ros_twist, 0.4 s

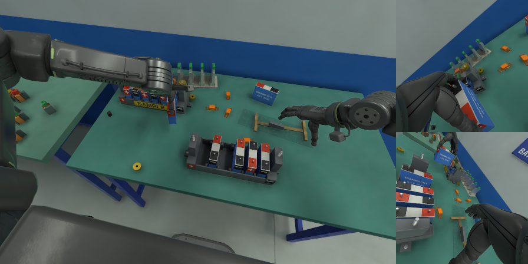R 510 -218 1007, -1 1 -100, 69 72 0, 81, tips 12 -22 97, 18 101 97, 4 101 98, -10 102 95, -24 98 77. L 543 199 1017, 0 -1 -100, -96 -29 0, 81, tips 14 13 102, 17 -97 100, 3 -95 103, -10 -89 102, -24 -87 86. Base. Head 12 55. Camera 125 15 1469, 56 12 -82, 21 -98 0

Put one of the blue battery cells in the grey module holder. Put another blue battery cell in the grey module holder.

right_twist: {linear: {x: 0.063, y: -0.097, z: 0.003}, angular: {x: -0.01, y: 0.00, z: 0.67}}
right_gripper: {position: 0.081}
right_thumb: {thumb_x: 0.000, thumb_y: 0.000, thumb_z: 0.000}
right_index: {index_x: 0.000, index_y: 0.000, index_z: 0.000}
right_middle: {middle_x: 0.000, middle_y: 0.000, middle_z: 0.000}
right_ring: {ring_x: 0.000, ring_y: 0.000, ring_z: 0.000}
right_little: {little_x: 0.000, little_y: 0.000, little_z: 0.000}
left_twist: {linear: {x: -0.127, y: -0.165, z: 0.107}, angular: {x: 0.00, y: -0.01, z: -0.34}}
left_gripper: {position: 0.081}
left_thumb: {thumb_x: -0.006, thumb_y: 0.003, thumb_z: 0.000}
left_index: {index_x: 0.002, index_y: 0.003, index_z: -0.001}
left_middle: {middle_x: 0.000, middle_y: 0.000, middle_z: 0.000}
left_ring: {ring_x: 0.000, ring_y: 0.000, ring_z: 0.000}
left_little: {little_x: 0.000, little_y: 0.000, little_z: 0.000}
cmd_vel: {linear: {x: 0.000, y: 0.000}, angular: {z: 0.000}}
head: {pan: 0.00, tilt: 0.00}
